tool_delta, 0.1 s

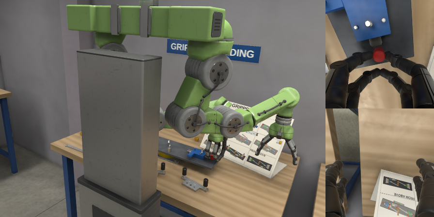R 503 524 992, 0 100 0, -89 0 46, 126, tips 18 -74 147, 18 74 147, -18 74 147, -18 -74 147. L 277 609 1119, -1 100 0, 74 0 67, 17, tips 18 15 147, 18 -18 146, -18 -5 146, -18 7 146. Base. Camera 1534, 1 32 95, 100 -4 0

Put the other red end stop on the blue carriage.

R500500500i500500500m500500500 L500500504500500500485t500494497i500510497m500510496r500491496 B500500500
